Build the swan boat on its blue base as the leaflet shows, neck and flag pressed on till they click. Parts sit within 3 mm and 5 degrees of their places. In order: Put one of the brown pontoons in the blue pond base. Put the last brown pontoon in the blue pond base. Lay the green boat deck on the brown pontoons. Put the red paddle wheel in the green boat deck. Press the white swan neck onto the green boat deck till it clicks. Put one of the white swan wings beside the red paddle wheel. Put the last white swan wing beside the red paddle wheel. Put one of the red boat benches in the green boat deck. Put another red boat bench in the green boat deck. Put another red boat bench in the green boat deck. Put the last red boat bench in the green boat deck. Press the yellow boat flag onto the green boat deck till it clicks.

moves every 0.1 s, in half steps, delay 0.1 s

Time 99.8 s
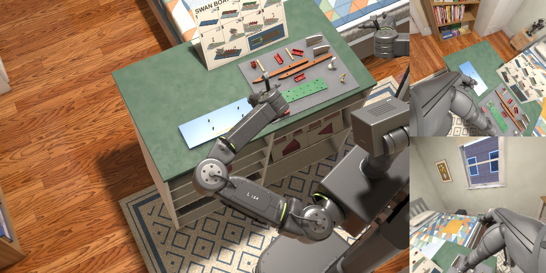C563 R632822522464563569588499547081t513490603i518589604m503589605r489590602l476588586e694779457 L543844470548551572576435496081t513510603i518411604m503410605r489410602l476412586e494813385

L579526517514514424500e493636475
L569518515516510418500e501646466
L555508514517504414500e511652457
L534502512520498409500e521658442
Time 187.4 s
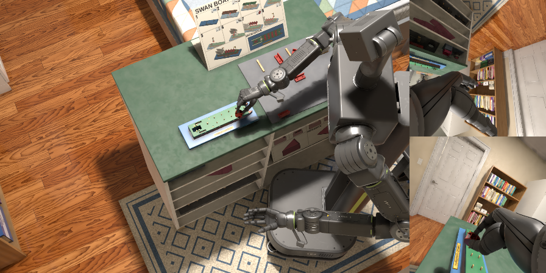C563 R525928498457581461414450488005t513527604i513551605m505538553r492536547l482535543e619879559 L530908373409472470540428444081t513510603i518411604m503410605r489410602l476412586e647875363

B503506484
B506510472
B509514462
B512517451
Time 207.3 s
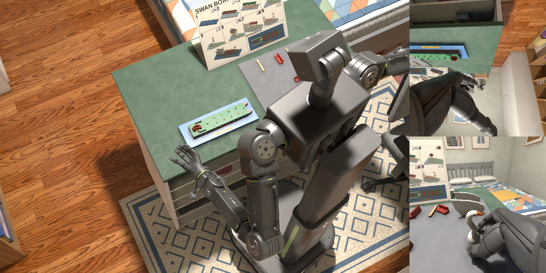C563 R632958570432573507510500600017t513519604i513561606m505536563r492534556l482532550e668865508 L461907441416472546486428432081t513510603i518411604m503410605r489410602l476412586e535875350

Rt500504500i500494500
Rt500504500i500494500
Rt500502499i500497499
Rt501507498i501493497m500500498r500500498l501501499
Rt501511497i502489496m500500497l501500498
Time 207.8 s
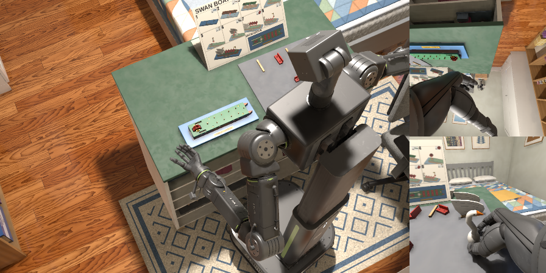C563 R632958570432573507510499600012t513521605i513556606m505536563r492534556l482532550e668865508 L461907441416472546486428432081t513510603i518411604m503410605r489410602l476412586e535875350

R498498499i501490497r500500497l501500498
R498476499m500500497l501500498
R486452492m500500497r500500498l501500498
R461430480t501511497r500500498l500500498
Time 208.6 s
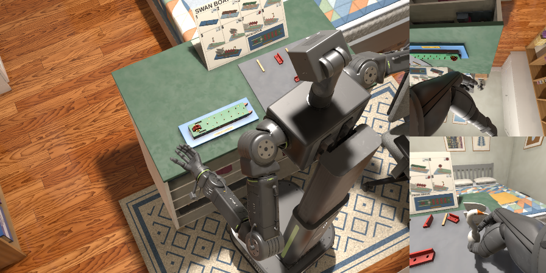C563 R623945565433574508511499599011t513522604i513555605m506536556r492534550l483533545e676855504 L462907441416472546487428432081t513510603i518411604m503410605r489410602l476412586e534875350

R369484435
R372496435m500501499r499501499
R372498435
R373496433
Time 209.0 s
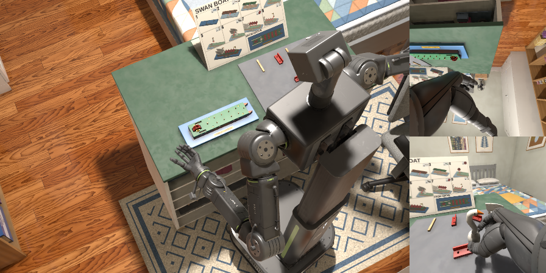C563 R602941555432573508511499599011t513522604i513555605m506537554r492534548l482534544e675858504 L461907441416472546487428432081t513510603i518411604m503410605r489410602l476412586e536875350

R372496432m500501499r500501499l500501499
R373496433
R372496435
R372496435
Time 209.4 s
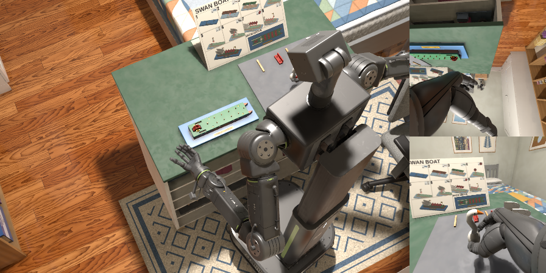C563 R582939544432573508511499599011t513522604i513555605m506538553r492535548l482535543e669867504 L461907441416472546486428432081t513510603i518411604m503410605r489410602l476412586e536875350

R372498435
R372500435
R371502434
R371504434
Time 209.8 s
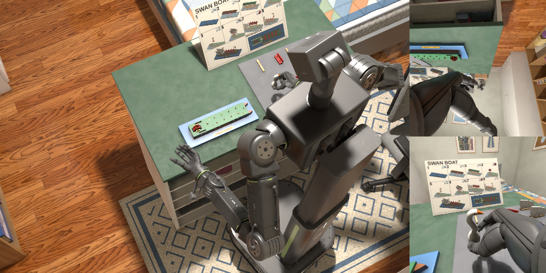C563 R561937533433573508510499599011t513522604i513555605m506538552r492535547l482535543e658881501 L461907441416472546486428432081t513510603i518411604m503410605r489410602l476412586e536875350

R373504433
R373506433
R373506433
R372506435
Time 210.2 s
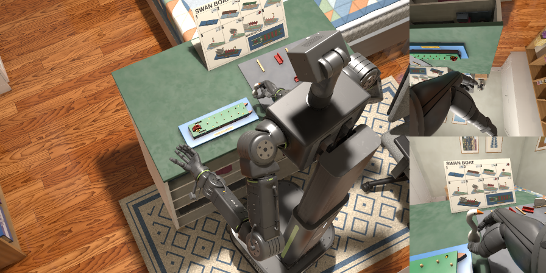C563 R540936522432573508510499599011t513522604i513555605m506538552r492535547l482535543e641893495 L461907441416472546486428432081t513510603i518411604m503410605r489410602l476412586e536875350

R374506436
R375506434
R375506434
R375506434
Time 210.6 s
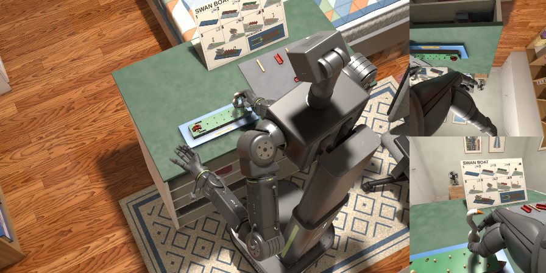C563 R519936512432573507510499599011t513522604i513555605m506538552r492535547l482535543e621900487 L461907441416472546486428432081t513510603i518411604m503410605r489410602l476412586e536875350

R378516437499498502500
R384534439e379486474
R410552451e396480498
R445562471e427480517
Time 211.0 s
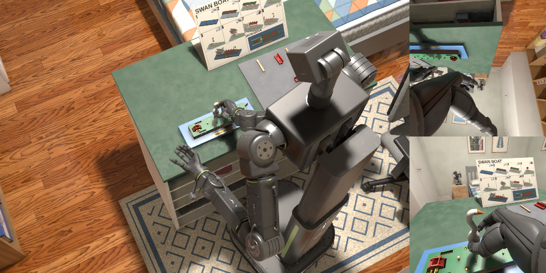C563 R498937501432573507510499600011t513522604i513555605m506538552r492535547l482535543e601901480 L461907441416472546486428432081t513510603i518411604m503410605r489410602l476412586e536875350

R480554491e462488522
R497532500e486494517
hold
R504506501
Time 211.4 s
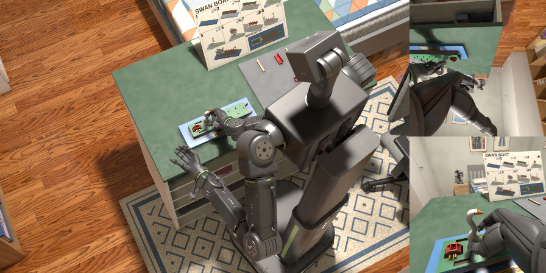C563 R491945497432573507510499600011t513522604i513555605m506538552r492535547l482535543e591898482 L461908441416472546486428432081t513510603i518411604m503410605r489410602l476412586e534875350

hold
hold
hold
hold
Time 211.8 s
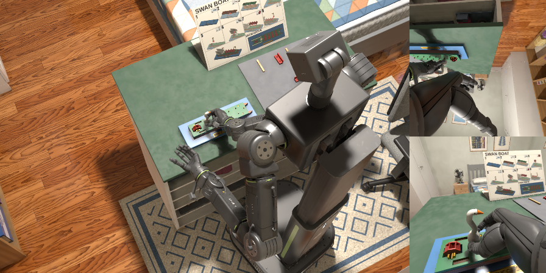C563 R491945497432573507509500600011t513522604i513555605m506538552r492535547l482535543e591898483 L461908441416472546486428432081t513510603i518411604m503410605r489410602l476412586e534875350

R503500502
R503496502t499510498r500501499
R503496502
hold
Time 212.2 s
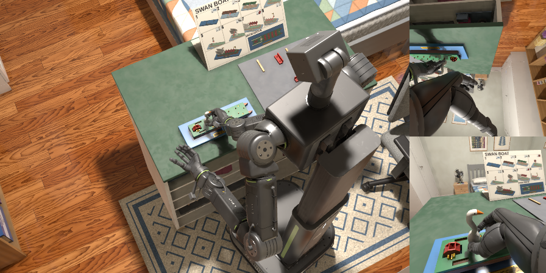C563 R491945497432573507509500600012t512522604i513555605m506538552r492536547l482535543e591898483 L461908441416472546486428432081t513510603i518411604m503410605r489410602l476412586e534875350

Rt501511497
hold
hold
R503500500500502500500
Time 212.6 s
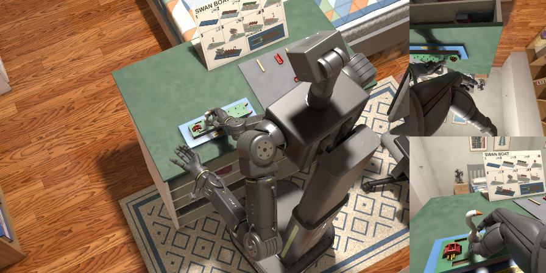C563 R491945497432573507509500600012t511522604i513555605m506538552r492536547l482535543e592898483 L461908441416472546486428432081t513510603i518411604m503410605r489410602l476412586e534875350

Re497498508
R503502500499506502500t503511497
R503502500499508504500e490496510
R501504498499510504500
R503502500498508503500e489496512
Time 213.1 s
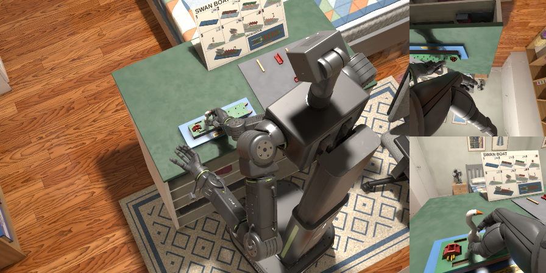C563 R492944497432573508512500599012t513522604i513555605m506538552r492536547l482535543e591898484 L461908441416472546486428432081t513510603i518411604m503410605r489410602l476412586e534875350

R501504498499506502500
R503508500e491496516
R503512500e491494516
R503512500e492494519
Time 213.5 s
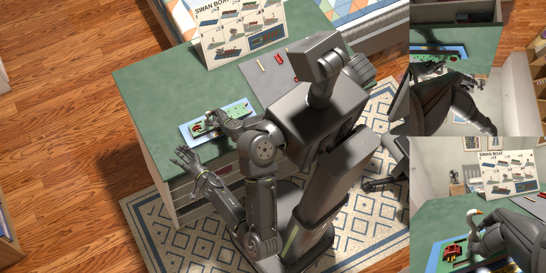C563 R492945497431572511516501599012t513522604i513555605m506538552r492536547l482535543e589897485 L461908441416472546486428432081t513510603i518411604m503410605r489410602l476412586e534875350

R502512501e493494517
R502514501e492496514
R502514501e492494514
R503516500e492494511
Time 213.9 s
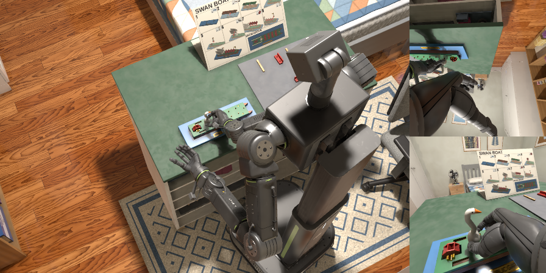C563 R492946497431571511516501599011t514523604i513555605m506538552r492536547l482535543e588896487 L461908441416472546486428432081t513510603i518411604m503410605r489410602l476412586e534875350

R503520500t498510497e492494511
R500520500e490494510
R500514503t498509498i501491498e492496511
R502510501t499506499i500496499
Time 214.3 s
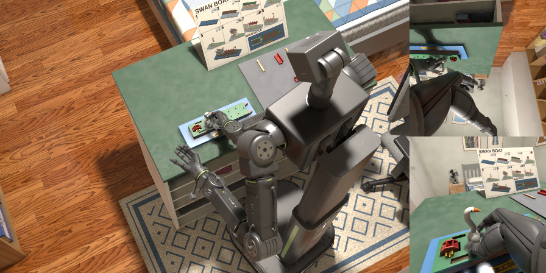C563 R492949497431572511516501599012t513522604i513554605m506538552r492536547l482535543e586896489 L461908441416472546486428432081t513510603i518411604m503410605r489410602l476412586e534875350

Rt500508499i500495499m500499501r500500501l500500501
Rt501509498i501494498
Rt501511498i501492498
Rt500512497i501491497m500501500
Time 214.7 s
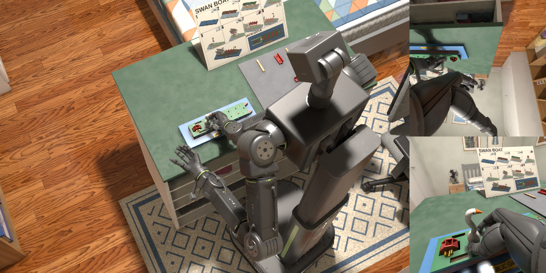C563 R492949497431572511516501599012t513521604i513554605m506537553r492536547l482535543e586895490 L461908441416472546486428432081t513510603i518411604m503410605r489410602l476412586e534875350

Rt500509498i501493498
R502502501t500503500i500498500m500500499
Rt500499500i500501500m500499500
R503502502t500498500i500501500
R504500501t500498500i500502500
R516488499t500498500i500503500e523506502
R528472495t500495500i500507500m500500502r500499501l500500501e541514497
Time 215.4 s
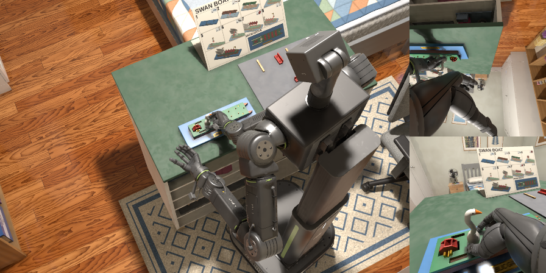C563 R492949497431572511516501599015t513519604i513556605m506537553r492536548l482535543e586895490 L461908441416472546486428432081t513510603i518411604m503410605r489410602l476412586e534875350

R539448493t500495500m500500505r500498503l501498502e563520490
R543428494t500497500i500505500m500499506r500498503l500499502e569522482
R532426496m500500505r500499505l501498503e557520474
R521440498m500500504l500499504e539514469
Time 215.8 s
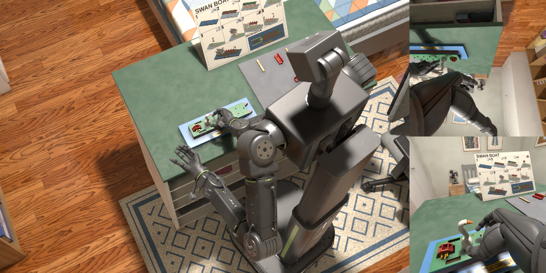C563 R498941496431572510516501599023t513514604i513563605m506536558r492534551l482533545e594898489 L461908441416472546486428432081t513510603i518411604m503410605r489410602l476412586e534875350

R509464501e522508476
Rm500500502r500500502l500500502
Ri500501500
Rl500500501
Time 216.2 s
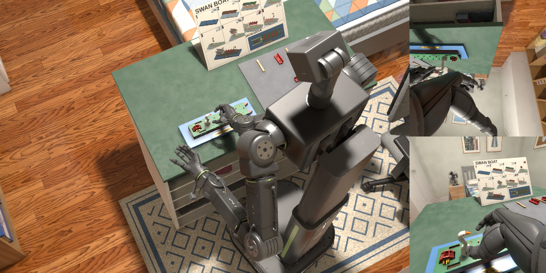C563 R500934496431572510516501599023t513514604i513564605m506536562r492534555l482532549e599900485 L461908441416472546486428432081t513510603i518411604m503410605r489410602l476412586e535875350

Rr500500501
hold
Rt500499500i500501501m500500501
R503502500t500494501i501507502m499501510
Rt500485501i504516501m498510528
Rt500479499i505518499m499535539
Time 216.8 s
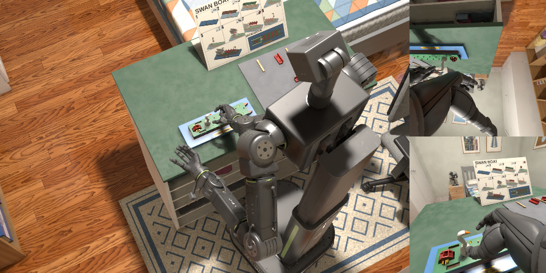C563 R499934496431572511516501599027t513513605i513567606m505536565r492534556l482532550e599900485 L461908441416472546486428432081t513510603i518411604m503410605r489410602l476412586e534875350

Rt500482498i505516497m500546531
Ri504509498m501537515
Rm501523502
hold
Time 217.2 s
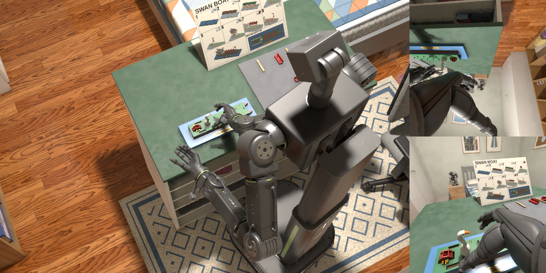C563 R500934496431572511516501599080t513491604i519588604m504579606r492534556l482532550e599900485 L461908441416472546486428432081t513510603i518411604m503410605r489410602l476412586e534875349

hold
R520500514502502494500t500505501i500491501m501495499e513504495
R540500530508502486500t500510501i500486501m501489500e528506488
R568498553513504475500t500514501i500487501m500489500e548510477
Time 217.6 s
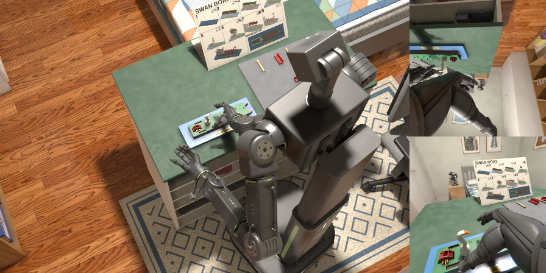C563 R500934496432572511516500599081t513491604i520586605m505587605r492534556l482532550e600900484 L461908441416472546486428432081t513510603i518411604m503410605r489410602l476412586e534875349

R590496570520506465500t500512500i500489500m500488500e560510466
R605498581525506461500t500511500i500489500m500488500e566510458
R610498584529504459500t500512500i500490500m500488500e565506453
R610500584531502459500t500512500i500488500m500488500e562504450
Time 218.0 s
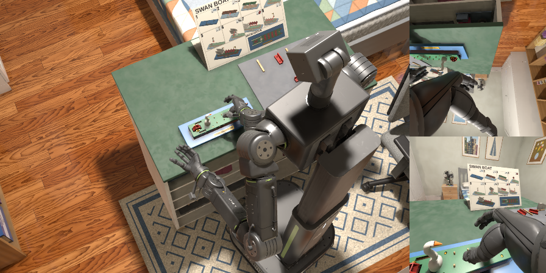C563 R513934507445581519518489598051t513506605i520569606m505572605r492534556l482532550e609902480 L461908441416472546486428432081t513510603i518411604m503410605r489410602l476412586e534875349

R610500584531502459500t500511500i500494500m500492500e559500454
R608506583533500460500t500503500i500495500m500494500e561496479
R608510583535498461500t500503500e564492503
R606510582536496462500t500502499i500497499m500498499e567490503
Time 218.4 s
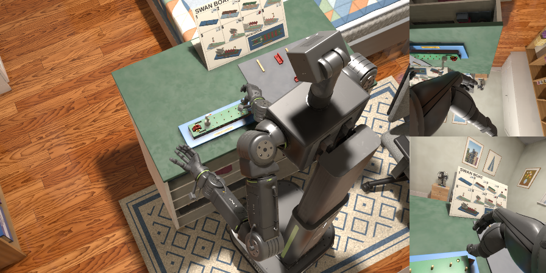C563 R531932521464587533513469594028t513519605i520559606m505560606r492534556l482532550e619902473 L461907441416472546486428432081t513510603i518411604m503410605r489410602l476412586e535875350

R606510582535494464500t500508498i499495498m500496498r500500498l501501498e565488492
R608512583531490463500t500501500i500499500m500499500r500501500l501500500e570484501
R610512584524488463500i500502501
R610514587510484461500t500498501r500500501l500500501
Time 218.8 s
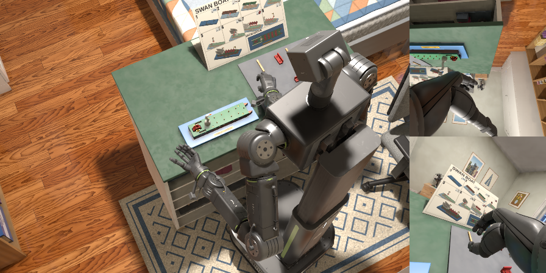C563 R549932535481585549501450587020t513523604i519555604m505556604r492534555l482533549e630900474 L461907441416472546486428432081t513510603i518411604m503410605r489410602l476412586e535875350

R611514590496484461500m500501500
R606516589485486458500
R603516587478488458500
R601516586477490457500
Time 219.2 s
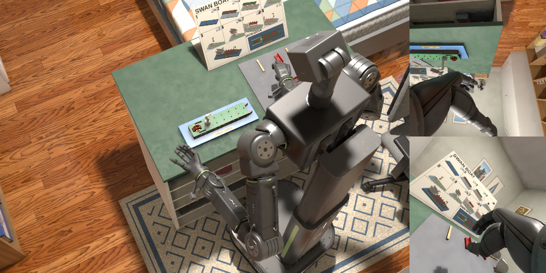C563 R567933549496587550482450585024t513521605i520558606m505558605r492534556l482533550e644894483 L461907441416472546486428432081t513510603i518411604m503410605r489410602l476412586e535875349

R601516583477492457500
R602518584478492455500
R601518586478494455500
R594516585479496456500e500496514
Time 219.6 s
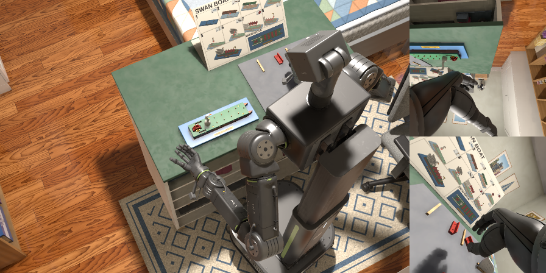C563 R584935563515591539467468589024t513521605i520558606m505558605r492534556l482533550e653886496 L461907441416472546486428432081t513510603i518411604m503410605r489410602l476412586e535875349

R591514586484498457500e431568427
R597520580484500457500e380602392
R611528575486502454500e381582429
R601536561487504459500e422538482
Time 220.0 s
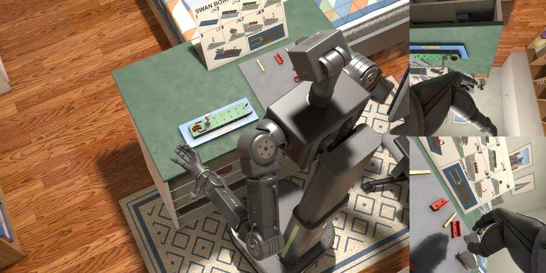C563 R600935578536588530459486590024t513521605i520558606m505558605r492534556l482533550e647891492 L462907441416472546486428432081t513510603i518411604m503410605r489410602l476412586e535875350

R576538546492504470500
R545532529
R524524514
R509516504501500496500
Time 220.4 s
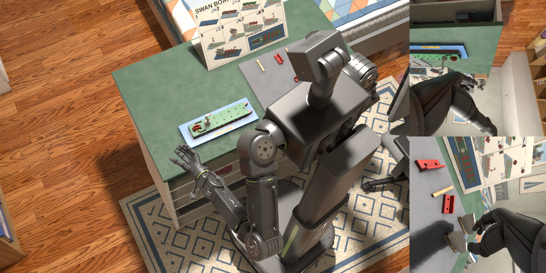C563 R614939587552582524460500591024t513521605i520558606m505558605r492534556l482533550e638895491 L461907441416472546486428432081t513510603i518411604m503410605r489410602l476412586e535875350

hold
hold
hold
hold
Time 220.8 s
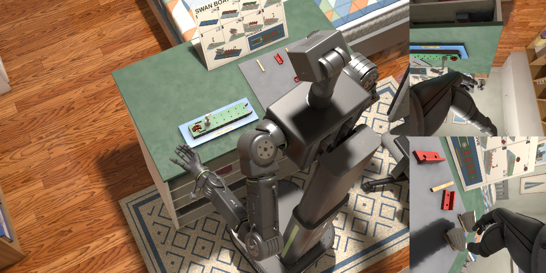C563 R615940587554581524460500591024t513521605i520558606m505558605r492534556l482533550e638895491 L461907441416472546486428432081t513510603i518411604m503410605r489410602l476412586e535875350

hold
R500512497
R498516496
R498518496
hold
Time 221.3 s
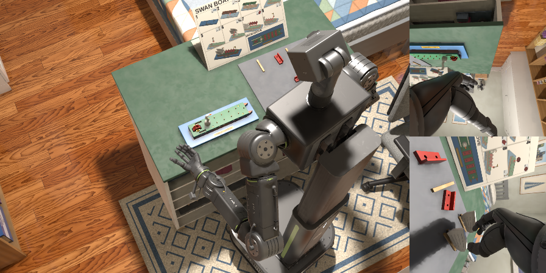C563 R615940587554581524460500591024t513521605i520558606m505558605r492534556l482533550e638895491 L461907441416472546486428432081t513510603i518411604m503410605r489410602l476412586e535875350

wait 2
R500510500
R499508502502500501500
R501504506508502503500
R504494515517506504500
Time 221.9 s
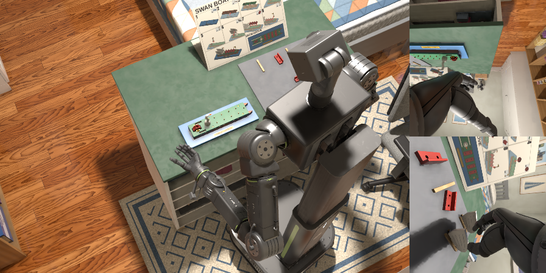C563 R615941587554581524460500591024t513521605i520558606m505558605r492534556l482533550e638895491 L461907441416472546486428432081t513510603i518411604m503410605r489410602l476412586e535875350

R504482525527508507500
R505468535539510510500e496504492
R502456543550508513500e497504490
R497444547559504517500e495504489
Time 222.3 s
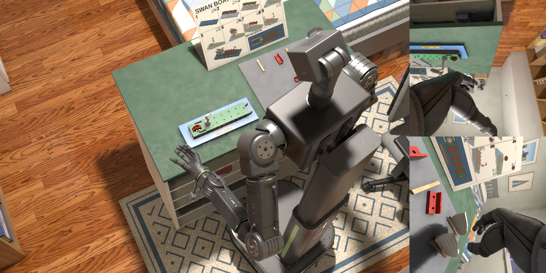C563 R615936592552579534464484592024t513521605i520558606m505558605r492534556l482533550e637896490 L461907441416472546486428432081t513510603i518411604m503410605r489410602l476412586e535875350

R488432545564498520500e491506484
R477426540567488523500e488508482
R461422531566478524500e486510478
R447428519559466524500
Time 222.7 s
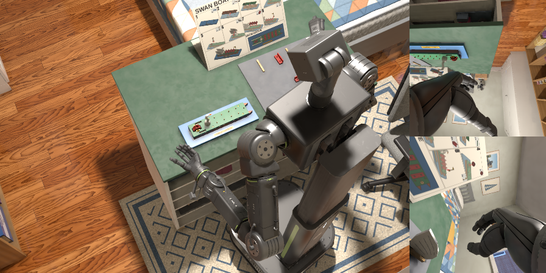C563 R613923600542567561467449579024t513521605i520558606m505558605r492534556l482533550e636897488 L461907441416472546486428432081t513510603i518411604m503410605r489410602l476412586e535875350

R431440508548454522500
R420460495535446517500e482508480
R412484482519440508500e478508482
R411512474500440500500e477508484
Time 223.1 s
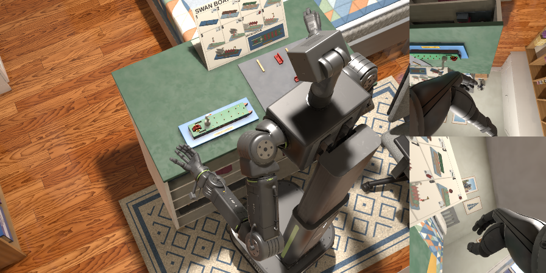C563 R601911602517551584458426553024t513521605i520558606m505558605r492534556l482533550e633898485 L461907441416472546486428432081t513510603i518411604m503410605r489410602l476412586e535875350

R419538470481446489500e478506490
R434562469466456479500e482504497
R460580470457468470500e483504500
R488592472449484464500e482504502
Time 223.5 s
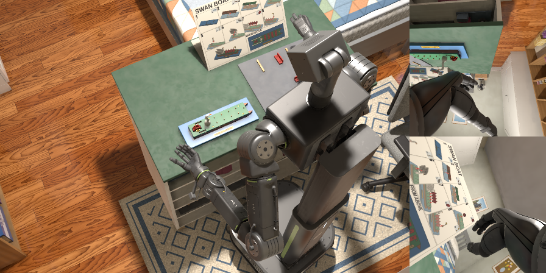C563 R587916598496559581440434545024t513521605i520558606m505558605r492534556l482533550e629900483 L461907441416472546486428432081t513510603i518411604m503410605r489410602l476412586e535875350

R517594475446500462500e478504504
R544588479447516460500e478504504
R565576480452530461500e476504503
R577562481458540463500e476504503
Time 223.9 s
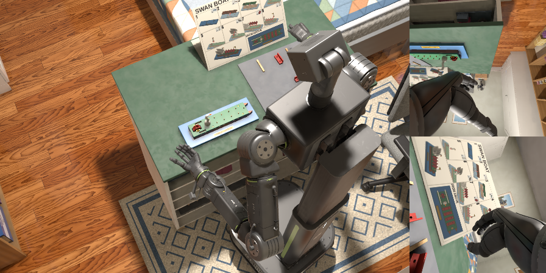C563 R590930593510579560428463559024t513521605i520558606m505558605r492534556l482533550e626900483 L461907441416472546486428432081t513510603i518411604m503410605r489410602l476412586e535875350

R584548481464546465500e478502504
R585534484473548469500e481502503
R578522483481548472500e482502505
R568514484487542476500e483502503
